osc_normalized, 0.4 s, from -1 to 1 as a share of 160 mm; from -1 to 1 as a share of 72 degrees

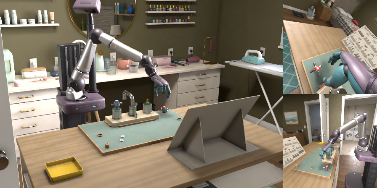R 465 419 134, -6 0 -100, 81 58 -5, 53, tips 15 13 124, 23 81 125, 6 81 125, -10 40 66, -22 39 59. Base. Camera 2002 -533 674, -85 45 -28, 47 89 1

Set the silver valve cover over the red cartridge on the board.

[0.098, -0.479, 0.058, -0.011, -0.029, -0.422, -0.34, 0.000, 0.000, 0.000, 0.000, 0.000, 0.000, 0.000, 0.000, 0.000, 0.000, 0.000, 0.000, 0.000, 0.000, 0.000, 0.000, 0.000, 0.000]
